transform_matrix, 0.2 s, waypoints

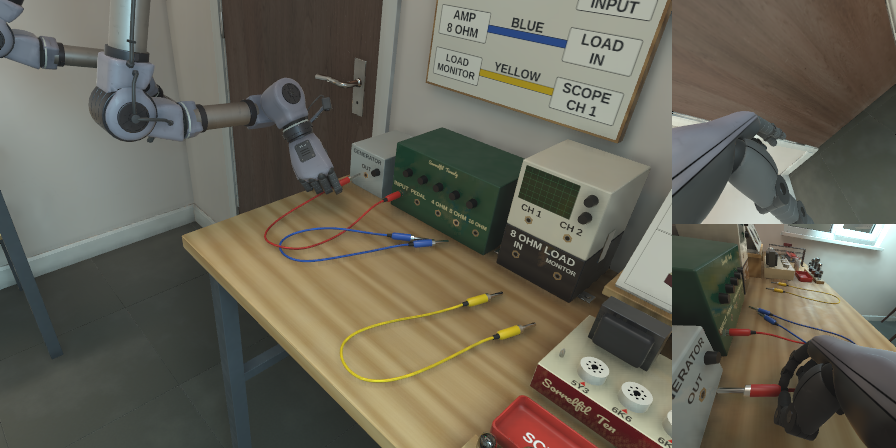R 298 -389 31, 43 -6 -90, -42 -90 -15, 0, tips 15 36 108, 21 53 109, 5 45 63, -12 43 56, -28 40 51. L 194 244 -25, -12 32 -94, -99 -11 9, 96, tips 15 12 123, 26 -105 124, 5 -106 125, -16 -106 122, -40 -102 103. Base. Camera -325 -1094 542, 56 63 -54, 76 -65 3
right matrix: 0.799 -0.416 0.434 0.298 -0.437 -0.898 -0.056 -0.389 0.413 -0.145 -0.899 0.031; gripper: 0.000; thumb: 0.015 0.036 0.108; index: 0.021 0.053 0.109; middle: 0.005 0.045 0.063; ring: -0.012 0.043 0.056; little: -0.028 0.040 0.051
left matrix: 0.072 -0.990 -0.119 0.194 -0.942 -0.107 0.318 0.244 -0.327 0.089 -0.941 -0.025; gripper: 0.096; thumb: 0.015 0.012 0.123; index: 0.026 -0.105 0.124; middle: 0.005 -0.106 0.125; ring: -0.016 -0.106 0.122; little: -0.040 -0.102 0.103
base: 0.000 0.000 0.000

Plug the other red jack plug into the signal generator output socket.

right matrix: 0.798 -0.421 0.432 0.301 -0.441 -0.896 -0.059 -0.389 0.411 -0.144 -0.900 0.031; thumb: 0.017 0.042 0.106; index: 0.021 0.047 0.106; middle: 0.005 0.044 0.063; little: -0.027 0.040 0.051
left matrix: 0.073 -0.990 -0.119 0.194 -0.942 -0.107 0.318 0.245 -0.328 0.089 -0.941 -0.025
